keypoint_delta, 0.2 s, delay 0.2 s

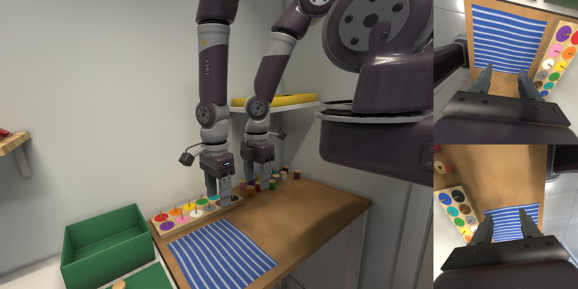R 105 269 562, -1 100 3, 54 3 -84, 56. L -13 270 483, 0 100 2, -54 -2 84, 56. Base. Camera 1246, -2 25 97, 100 7 0

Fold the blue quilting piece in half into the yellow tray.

R453567471500501494500499494 L455567473502501495501499495 B500500500
